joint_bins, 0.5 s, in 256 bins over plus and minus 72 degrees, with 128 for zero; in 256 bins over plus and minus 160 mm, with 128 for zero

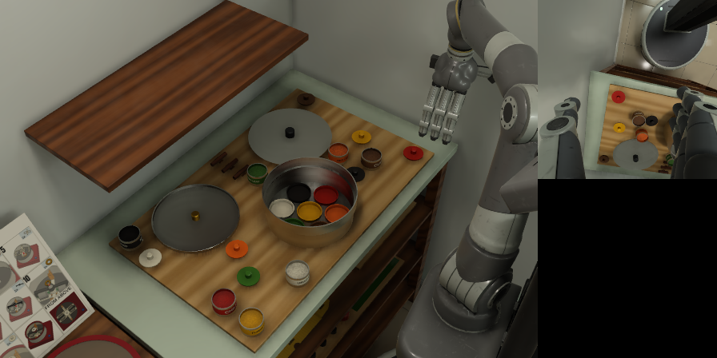R joints 113 10 56 97 -36 92 -172, 276 -419 232, 0 0 -100, 0 100 0, 152, tips 0 -93 176, 30 90 178, 0 90 178, -30 90 178. Torso joints 616. Base. Camera 4 872 1321, 37 -58 -73, -86 -50 -4

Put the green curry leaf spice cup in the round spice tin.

128 128 128 128 128 128 128 219 128 136 132 128 100 135 128 108 133 128 100 135 128 128 128 128
